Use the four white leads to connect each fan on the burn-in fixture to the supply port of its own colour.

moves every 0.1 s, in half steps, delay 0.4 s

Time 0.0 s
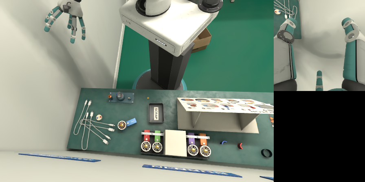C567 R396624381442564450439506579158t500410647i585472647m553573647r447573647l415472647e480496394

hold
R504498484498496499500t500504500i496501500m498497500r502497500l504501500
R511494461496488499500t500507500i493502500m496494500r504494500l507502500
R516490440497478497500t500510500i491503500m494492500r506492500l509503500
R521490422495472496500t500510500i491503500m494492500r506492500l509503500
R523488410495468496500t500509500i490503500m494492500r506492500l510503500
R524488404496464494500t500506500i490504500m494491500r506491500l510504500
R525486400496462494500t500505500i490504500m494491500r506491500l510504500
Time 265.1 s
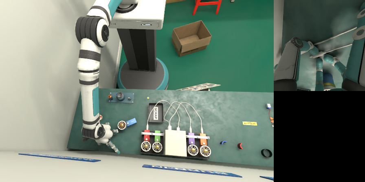C567 R427723268500600500560501580021t500482632i613463629m511515633r489515633l389464631e445598347

Rt500498500m500500499r503496500
Rm500501500r503496500
Rr503496500
Rt500501500m499499499r500500499
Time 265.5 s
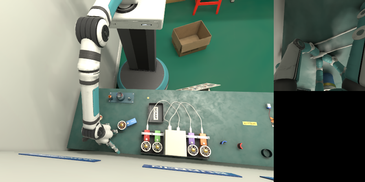C567 R427723268500600500560501580012t500486633i613463629m508512633r492511633l391465633e446598347

Rt500503499i497501503m498497498r500499498l499499499
Rt500505497i494502505m497496497r501498497l502501502
Rt500504498i494502505l505502504
R501500503i494502505r502497498l507502506
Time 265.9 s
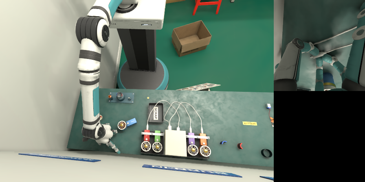C567 R427723268500600500560500580010t500485632i613463629m509512633r495508633l390465632e446598347

Ri494502505
Ri494502505l506502505
R500496504i494502505l507502505
R500490504
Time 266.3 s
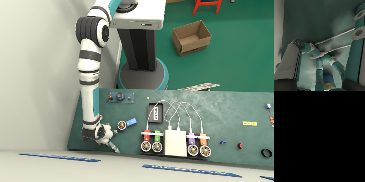C567 R427723267500600500560500580009t500487631i608465633m508511632r494508632l392465633e446598347

R499482504i494502505l506502505
R499476504i494502504l506502504
R499470502t500502499i497501502m498498499r501498499l505502503
R499470502i499500500l502501501
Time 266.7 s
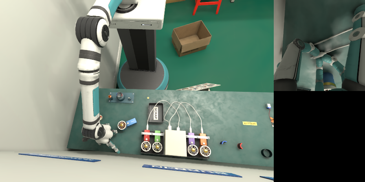C567 R427723267500600500560501580009t500486632i606466636m508511632r494508632l395466636e446598347

R499478502i504499497l502501501
Rl503501501
hold
Rm498497498l503501501
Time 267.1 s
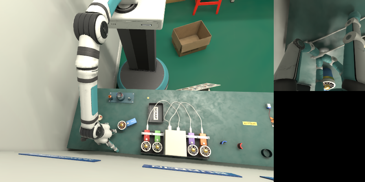C567 R427717267500600500560500580009t500486632i597469642m508511632r494508632l403468641e446593348

R499492502
R491472505500504500500
R483448510500510500500
R476426512500514500500
R472416515498516499500
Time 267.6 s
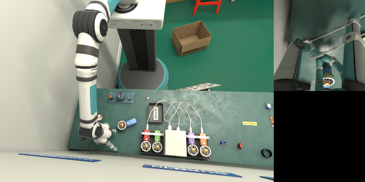C567 R427716268500600500560500580009t500486632i598469642m508511632r494508632l407470643e446592348

R468410515498518499500
R466408514498518499500
R464410514497518501500
R462412515496518500500
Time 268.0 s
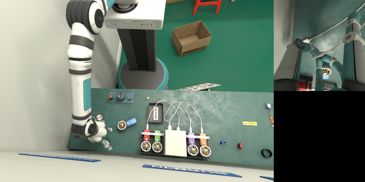C567 R423702270500600499567501574009t500486632i598469641m508511632r494508632l407470643e444581352

R461410517496520500500
R461410517496520500500
R460412514495518502500
R460412514495518502500
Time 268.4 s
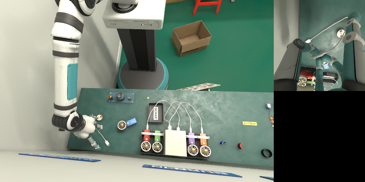C567 R416685272499600497576502565009t500486632i598469641m508511632r494508632l407470643e442571356

R462410515493518501500
R463410517493520501500
R468410520493518501500
R472410521493518501500
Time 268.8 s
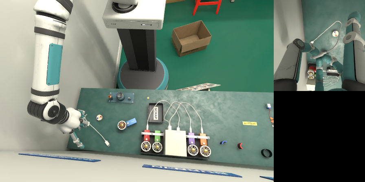C567 R407666274498600493584505553009t500486632i598469641m508511632r494508632l407470643e441559364

R479408526493516501500
R484408530493516501500
R487406532491516501500
R489408532491516501500
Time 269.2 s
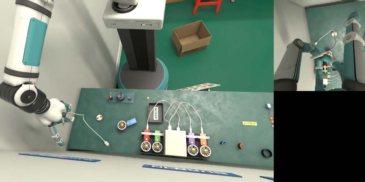C567 R399644278495599487592509539009t500486632i598469641m508511632r494508632l407470643e440547375

R490414541493518501500
R491426555496518499500
R499448573501518496500
R505470588507520494500
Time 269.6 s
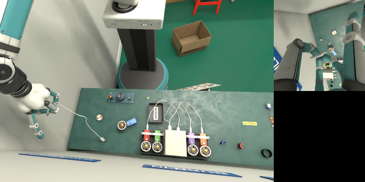C567 R396624284493598481596512526009t500486632i598469641m508511632r494508632l407470643e443538386

R509484596509520493500
R509488596507518492500t500503498i504498497m498497497r501497499l500500501
R511490597507520494500t500504498i503498498m498496497l502500501
R511490597509520495500t500504497i502499498r502497498l503501502
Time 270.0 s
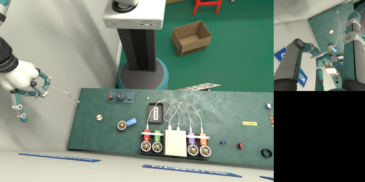C567 R395613296492598482598511514009t500486632i598469641m508511632r494508632l407470643e446532395

R511490597509520495500
R509490596507522494500t500504497m497496497r502496498l502501501
R511490597505524493500i496501502l502501501
R511490597505524493500i494502503
